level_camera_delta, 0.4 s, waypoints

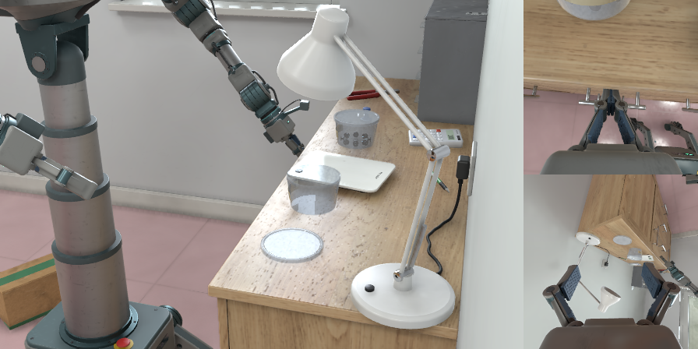R -268 390 840, 69 67 28, -53 20 82, 96. L 106 677 1614, 61 77 -16, -26 0 -97, 0. Camera 848, -1 41 91, 100 2 0

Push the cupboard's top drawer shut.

R516508511489489500486 L482487499500499499500
